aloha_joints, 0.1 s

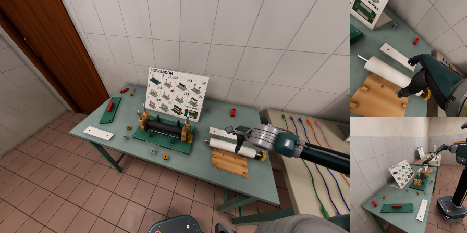R joints 86 99 -109 131 37 -61 80, 386 -392 93, 0 0 -100, 87 -50 0, 92, tips 15 -7 125, 24 100 126, 6 100 125, -10 40 66, -21 39 59. Torso joints 691. Base. Head -11 46. Camera 130 -21 614, 68 -14 -72, -20 -98 0
[1.509, 1.732, -1.899, 2.293, 0.641, -1.068, 1.393, 0.96, 0.015, -0.007, 0.125, 0.024, 0.100, 0.126, 0.006, 0.100, 0.125, -0.010, 0.040, 0.066, -0.021, 0.039, 0.059, 0.691, 0.000, 0.000, 0.000, -0.199, 0.800]

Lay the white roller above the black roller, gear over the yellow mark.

[1.492, 1.717, -1.917, 2.279, 0.611, -1.049, 1.421, 0.93, 0.015, -0.005, 0.125, 0.024, 0.098, 0.126, 0.006, 0.098, 0.125, -0.010, 0.040, 0.066, -0.021, 0.039, 0.060, 0.691, 0.000, 0.000, 0.000, -0.200, 0.800]
